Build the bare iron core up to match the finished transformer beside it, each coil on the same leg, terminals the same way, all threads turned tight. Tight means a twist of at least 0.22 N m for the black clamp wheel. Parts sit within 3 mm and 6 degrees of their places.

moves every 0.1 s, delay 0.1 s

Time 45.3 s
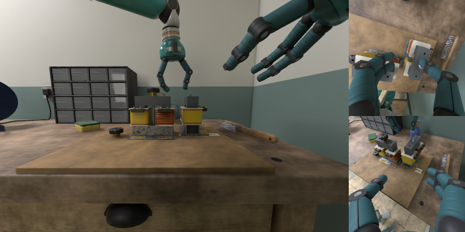C507 R532481308456557570585500553085t500449645i512550647m488551647e598509253 L496481363511598514595486527053t500536646i512465647m488466647e429426315

L449492505497482503500e472497490
L449498500497482502500e469499489
L450504493497482501500e466502488
L452512486496482501500
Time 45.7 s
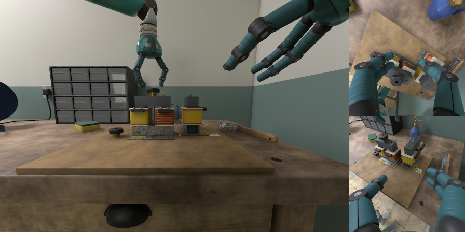C507 R532481308456557570585500553085t500449645i512550647m488551647e598509252 L474479364504599512585490552053t500536646i512465647m488465647e416426311

L457518480496482502500
L464525474496482502500
L473530470496483501500
L481535469496483500500
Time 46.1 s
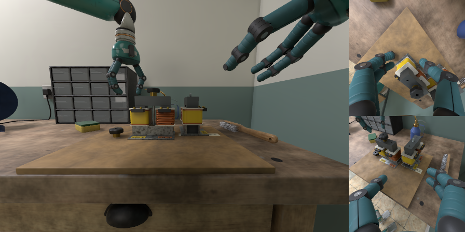C507 R532481308456557570585500553085t500449645i512550647m488551647e598509252 L457488354500600507567495574053t500536646i512465647m488465647e400430305

L489538470496483500500
L496538474497483500500
L501532482497487500500
L501524491498493500500e500502501
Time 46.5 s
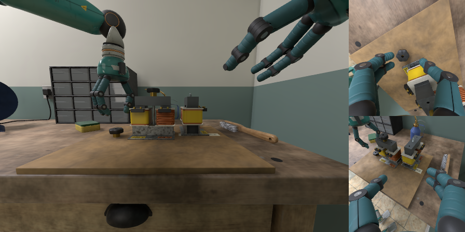C507 R532481308456557570585500553085t500449645i512550647m488551647e598509252 L453502343500600502549498587053t500536646i512465647m488465647e392435301

L501515497499497500500e502499501
hold
hold
hold
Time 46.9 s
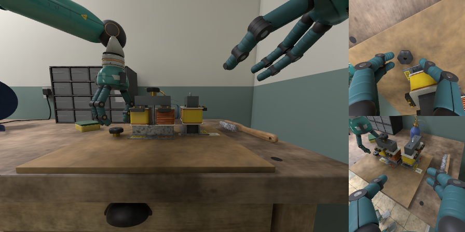C507 R532480308456557570585500553085t500449645i512550647m488551647e598508253 L453509340500600500543500590053t500536646i512465647m488465647e392436302

hold
L500503499t500497499i500502500m500502500
L500507498t500489498i500508499m500507499
L501512498t500495499i500504499m500503500
L501515498t500501500i500501500m500501500
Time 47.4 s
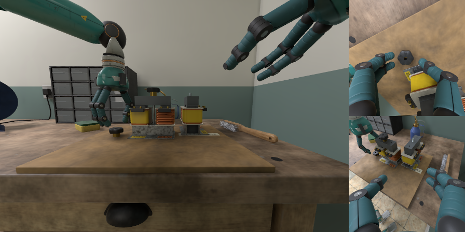C507 R532480308456557570585500553085t500449645i512550647m488551647e598508253 L453510340500600500543500590051t500534646i512466647m488466647e392436302

L500514499
L500510500
L500505500i500499500
hold
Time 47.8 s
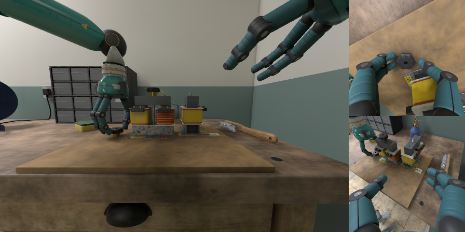C507 R532480308456557570585500553085t500449645i512550647m488551647e598508253 L454516339500600500543500590046t500533645i512469647m488469646e393437303

hold
Lt500496500i500504500m500504500
Li500505500m500505500
Lt500496500i500505500
Lt500496500i500505500m500505500
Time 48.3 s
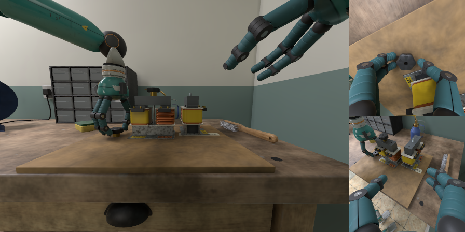C507 R532480308456557570585500553085t500449645i512550647m488551647e598508253 L454516339500600500543500590042t500530645i512471647m488471646e393437303

Lt500496500i500505500m500504500
Lt500496500i500505500m500504500
Lt500501500i500505500m500499500
Lt500488497i500509498m500509498
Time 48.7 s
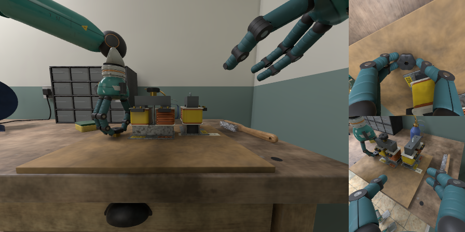C507 R532480308456557570585500553085t500449645i512550647m488551647e598508253 L454516339500600500543500590035t500527645i512476647m488475647e393437303

Lt500475490i500518493m500519493
Lt500472488i500519492m500521493
L500499500t500476491i500517494m500518494
L500496500t500476491i500518494m500519494
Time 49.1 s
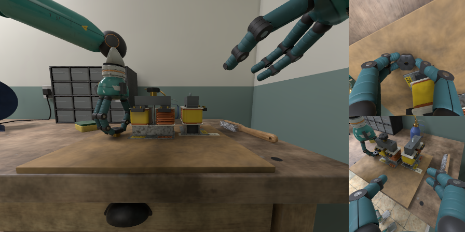C507 R532480308456557570585500553085t500449645i512550647m488551647e598508253 L454516339500600500543500590031t500525645i512478646m488477646e393437303

L500493500
L500488500
L500484500
L500486500
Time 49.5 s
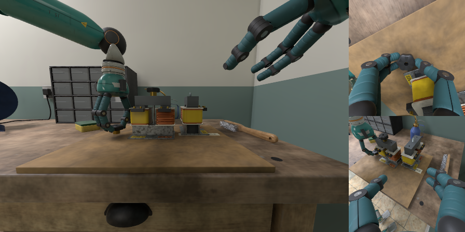C507 R532480308456557570585500553085t500449645i512550647m488551647e598508253 L454513339500600500543500590030t500525645i512478646m488476646e392437302

L501490500
L500495500
hold
hold
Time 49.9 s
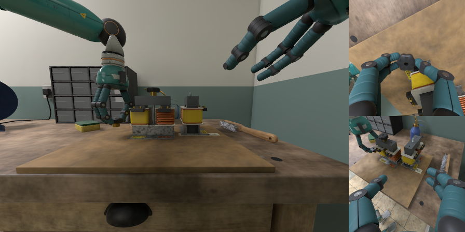C507 R532480308456557570585500553085t500449645i512550647m488551647e598508253 L454509339500600500543500590030t500525645i512478646m488476646e392436302

hold
L500493500500498500500
L501485500500495500500
L505472501500490500500
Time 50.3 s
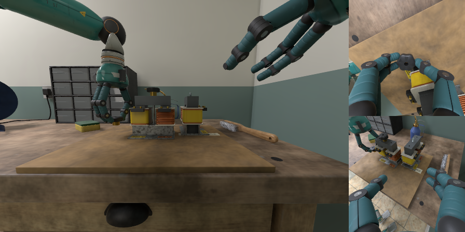C507 R532480308456557570585500553085t500449645i512550647m488551647e598508253 L454507339500600500541500591030t500525645i512478646m488476646e391436302

L509461502500486500500e507486499
L517456504500484500500e516481503
L525455507500482500500e524479507
L532457509499481500500e531479510
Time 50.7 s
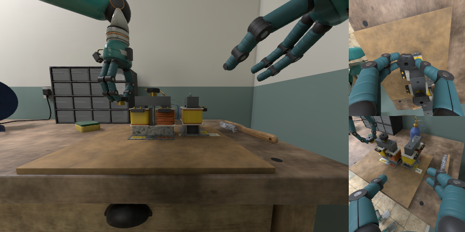C507 R532481308456557570585500553085t500449645i512550647m488551647e598508253 L459490341500600500521500598030t500524645i512478646m488476646e395431302

L536460511500481499500e537477510
L540465512500482500500
L543469512500482500500
L546475513500481500500
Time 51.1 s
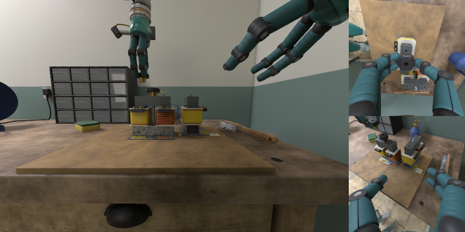C507 R532481308456557570585500553085t500449645i512550647m488551647e598509253 L475473346501600499493501600030t500524645i512478646m488476646e410421306

L547480514500481499500
L550488514500482499500
L551497514500482500500t500475490i500520493m500521493
L547510513501482500500t500472488i500522492m500524491
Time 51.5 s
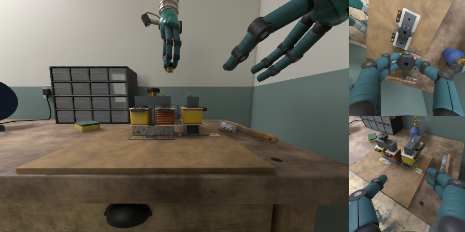C507 R532481308456557570585500553085t500449645i512550647m488551647e598509253 L496466352501600499465502594030t500524645i512478646m488476646e433417310

L539520512501483499500t500469486i500525491m500526490
L525526508501486499500t500467485i500526490m500528489
L513526504501490499500e511506504
L505521502500494499500e503503502
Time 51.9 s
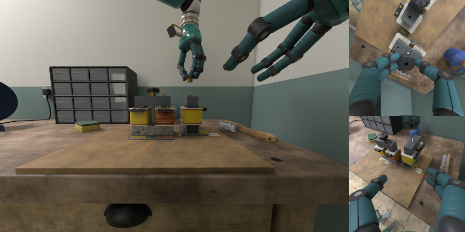C507 R532481308456557570585500553085t500449645i512550647m488551647e598509253 L511475356502600499444501583029t500524645i512478646m488476646e450420312

L502516501500494500500t500471487i500523491m500525490e499503501
L501509500500481500500t500476490i500519493m500521492
L500503499501467500500t500477491i500518493m500520493
L500499499501460500500t500476490i500519493m500522492
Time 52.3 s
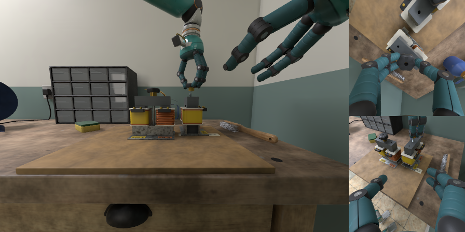C507 R532481308456557570585500553085t500449645i512550647m488551647e598509252 L512481357502600500427502568030t500524645i512478646m488476646e451422313

L500499499501459500500t500472488i500522491m500524491
L501500499500459500500t500469486i500525490m500527490
L501500499500461500500t500468485m500528489
L500499500500475500500
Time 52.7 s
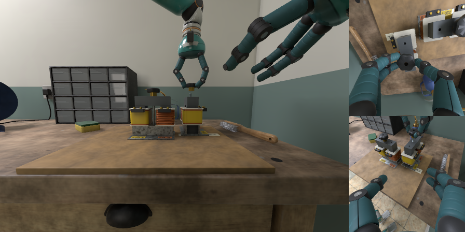C507 R532481308456557570585500553085t500449645i512550647m488551647e598509252 L512481356502600501401502514030t500524645i512478646m488476646e452419311

L500499500
Lt500470486i500524490m500526490
Lt500476491i500519493m500522493
Lt500477491i500518493m500520493
L498502502500500499500
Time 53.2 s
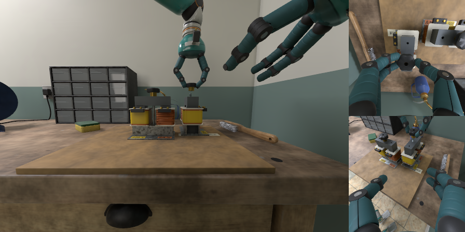C507 R532481308456557570585500553085t500449645i512550647m488551647e598509252 L512481356502600501400502500030t500524645i512478646m488476646e452418310

L497505504501500498500
L498507503
L499506501
L500506500
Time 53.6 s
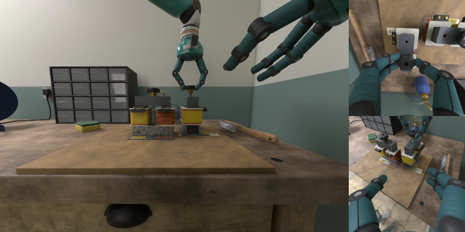C507 R532481308456557570585500553085t500449645i512550647m488551647e598509252 L511483357504600502400504500030t500524645i512478646m488476646e451418311

L500506500
L500505500
L500503500
hold
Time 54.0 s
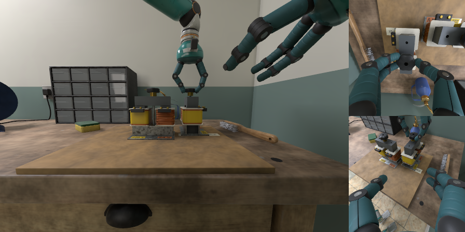C507 R532481308456557570585500553085t500449645i512550647m488551647e598509252 L511485357504600502400504500030t500524645i512478646m488476646e450419311

Lt500476490i500519493m500522492
Lt500472488i500522492m500525491
Lt500469486i500525490m500527489
L500502500499503500500t500468485i500526490m500528489
L500502501499521502500e504504502
L500502501499541504500
L500502501499550503500
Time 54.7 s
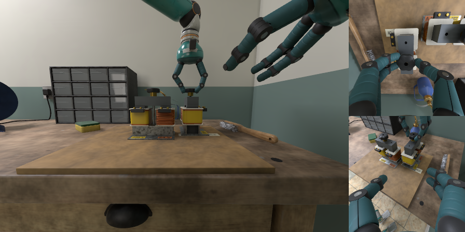C507 R532481308456557570585500553085t500449645i512550647m488551647e598509253 L511485357503600501401503513029t500524645i512478646m488476646e451420312

L500502500499552501500
L500502500500552500500
L500502500500553500500e498506504
L500502500500553501500
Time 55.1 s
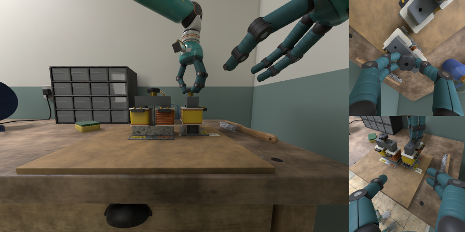C507 R532481308456557570585500553085t500449645i512550647m488551647e598509252 L511485358501600500436500577029t500524645i512479646m488477646e450424314

L500502500500552501500
L500502500499552500500
L500502499499553500500
L501502499500553500500
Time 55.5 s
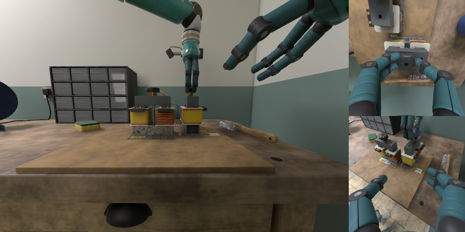C507 R532480308456557570585500553085t500449645i512550647m488551647e598508253 L511485358501600500508500600029t500524645i512479646m488477646e450427316

L501502499500552500500e499505503
L500502499500552500500
L500502498500553500500
L500502498499553500500
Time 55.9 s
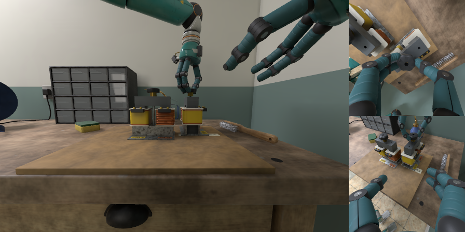C507 R532481308456557570585500553085t500449645i512550647m488551647e598509252 L511485358501600500575499566029t500524645i512479646m488477646e449430318

L500502498499553500500
L500502498500552500500e499504502
L499502498500552500500
L499502498499553500500
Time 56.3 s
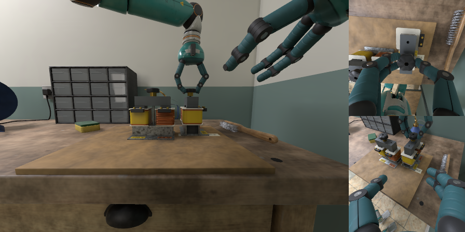C507 R532481308456557570585500553085t500449645i512550647m488551647e598509252 L512485358500600501600500494029t500524645i512479646m488477646e449432319

L499502498499553500500
L498502498499553500500
L498502498499552500500e498504502
L498502498499552500500
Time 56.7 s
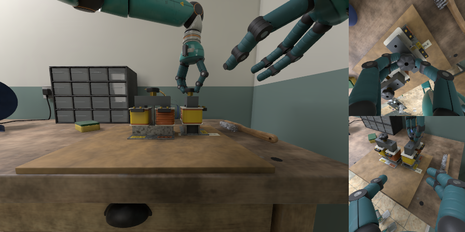C507 R532481308456557570585500553085t500449645i512550647m488551647e598508253 L512485358500600501567500426029t500524645i512479646m488477646e448435320

L498502498499553500500
L498502499499553500500
L498503499499552500500t500475490i500519493m500521493
L497503499499552500500t500491497i500507498m500507498
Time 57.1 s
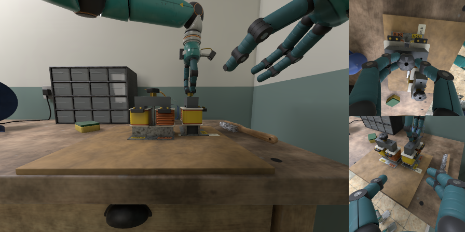C507 R532481308456557570585500553085t500449645i512550647m488551647e598509252 L512485358500600501496501400029t500524645i512479646m488477646e448437321

L497503499499549500500t500501500i500499500m500499500e498502501
L498503500499531501500t500502500i500499500m500498500
Lt500503500i500498500m500497500
Lt500504500i500497500m500497500
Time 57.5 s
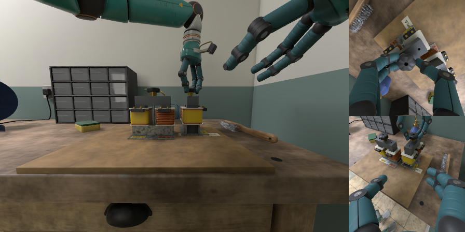C507 R532481308456557570585500553085t500449645i512550647m488551647e598509253 L512485358500600500437501422034t500526645i512476646m488474646e448438322

L499501500500501500500t500507500i500492500m500495500
Lt500504500i500492500
Li500494500
L500499500500496500500i500499500
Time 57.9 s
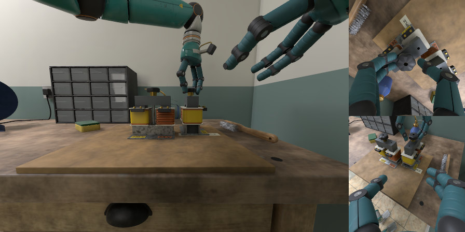C507 R532480308456557570585500553085t500449645i512550647m488551647e598508253 L512486357500600500435500424045t500532645i512470646m488470646e448438322

L500499500500478500500
L500499500500458500500
L500499500500449500500
L501499501500447501500
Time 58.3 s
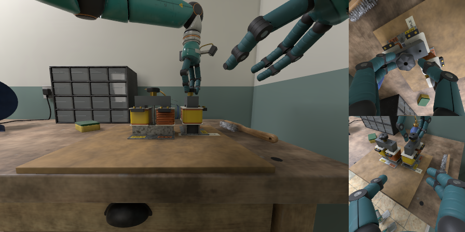C507 R532480308456557570585500553085t500449645i512550647m488551647e598508253 L512485357500600500454500411046t500532645i512468646m488469646e448437321

L501499501501447501500
L501499500501448500500e501492497
L500499500501447500500
L499499500500447500500
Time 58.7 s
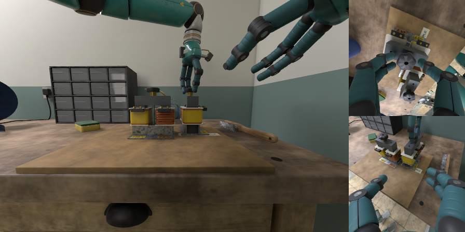C507 R532480308456557570585500553085t500449645i512550647m488551647e598508253 L512485358500600500540500408046t500532645i512468646m488469646e448435320

L500499500500447500500
L500500501500447500500
L501500500501447501500
L500500500501448501500e503492497
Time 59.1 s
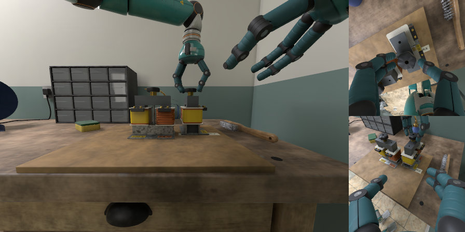C507 R532480308456557570585500553085t500449645i512550647m488551647e598508253 L512484358500600500589500455046t500532645i512468646m488469646e448433320

L500500500500448500500
L500500500500447500500
L500501501500447501500
L500499501501447501500e503491495
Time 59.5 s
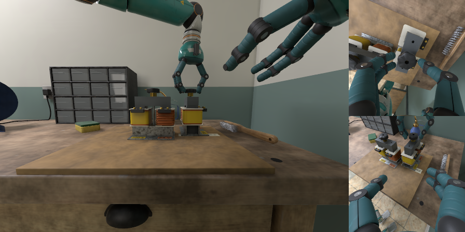C507 R532481308456557570585500553085t500449645i512550647m488551647e598509252 L512485358500600500591500541046t500532645i512468646m488469646e449431318

L500500500501447500500
L500500500501447500500
L499500501500447500500
L499500500500447500500
